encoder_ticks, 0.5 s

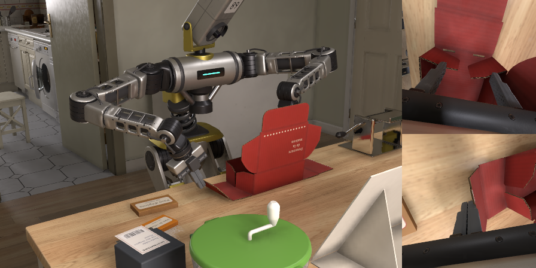R joints 71 71 -85 109 104 -64 31, 392 -237 819, 0 47 -88, -1 88 47, 0. L joints 98 32 -105 107 92 -77 -18, 413 98 853, 3 -1 -100, 100 -3 3, 80. Torso joints 339. Base. Camera 1569 -971 1397, -81 51 -29, 54 84 -3
2859,2851,1078,3288,3230,1323,2399,0,3158,2415,851,3267,3090,1175,1843,80,339,0,0,2048

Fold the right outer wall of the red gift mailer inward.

2869,2794,1044,3301,3247,1393,2439,62,3139,2412,839,3253,3091,1181,1834,80,337,0,0,2048
